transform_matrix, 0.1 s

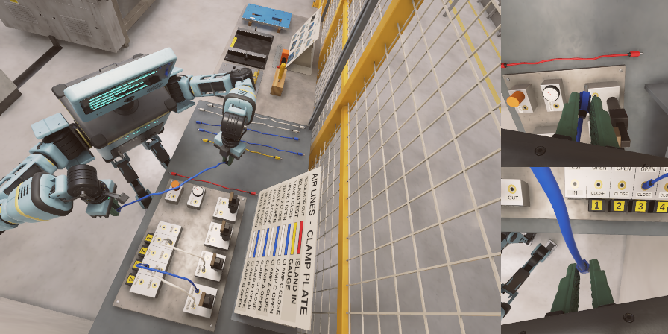R 417 -242 223, 6 4 -100, 75 -66 2, 15. L 520 178 242, 1 -8 -100, 96 27 -1, 15. Base. Camera 895 -181 1062, -31 43 -85, 69 72 11
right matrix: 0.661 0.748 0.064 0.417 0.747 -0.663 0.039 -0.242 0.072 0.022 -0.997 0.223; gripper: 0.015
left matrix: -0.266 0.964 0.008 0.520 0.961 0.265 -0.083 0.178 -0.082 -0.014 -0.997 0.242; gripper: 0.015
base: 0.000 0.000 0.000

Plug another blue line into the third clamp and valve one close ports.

right matrix: 0.662 0.747 0.061 0.417 0.747 -0.664 0.038 -0.241 0.069 0.020 -0.997 0.223; gripper: 0.000
left matrix: -0.266 0.964 0.011 0.520 0.960 0.266 -0.085 0.179 -0.085 -0.013 -0.996 0.242; gripper: 0.000
base: -0.008 -0.011 -0.068
